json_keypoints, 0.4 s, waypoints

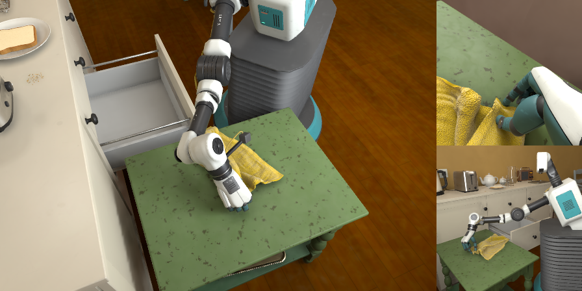R 685 170 551, -25 9 -96, 51 86 -5, 15, tips 16 19 125, 16 54 126, 7 43 74, -10 40 66, -22 39 59. Camera 1096 311 1383, -53 -29 -80, -48 88 0
{"arm": {"points": [714.5, 159.4, 666.8, 676.0, 155.4, 551.9, 693.8, 185.0, 550.1], "thumb": [16.0, 19.1, 124.5], "index": [16.2, 53.8, 126.1], "middle": [6.5, 43.5, 73.8], "ring": [-10.3, 40.1, 65.9], "little": [-21.5, 39.2, 59.4]}}

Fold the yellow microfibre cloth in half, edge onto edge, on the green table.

{"arm": {"points": [713.7, 158.6, 663.1, 679.0, 161.2, 547.8, 689.3, 178.3, 546.9], "thumb": [15.9, 29.0, 123.5], "index": [18.1, 44.3, 123.7], "middle": [6.5, 43.5, 71.8], "ring": [-10.3, 40.1, 63.9], "little": [-20.5, 39.2, 57.4]}}
